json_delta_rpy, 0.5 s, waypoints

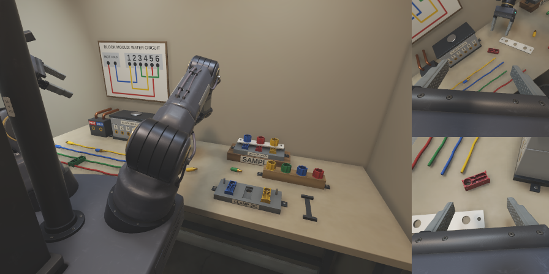R 585 -18 81, -16 72 -68, 98 20 -1, 92. L 313 239 368, 74 -37 -57, -63 -69 -37, 110. Base. Camera -327 -375 491, 91 17 -38, 19 -98 2

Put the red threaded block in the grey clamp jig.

{"right": {"position": {"x": -9.5, "y": 56.5, "z": -23.6}, "rotation": {"roll": 0.4, "pitch": 0.1, "yaw": 17.2}}, "left": {"position": {"x": -0.2, "y": -0.6, "z": 0.0}, "rotation": {"roll": 0.0, "pitch": -0.1, "yaw": 0.0}}, "base": {"forward": 0.0, "left": -0.1, "turn_left": 0.0}}
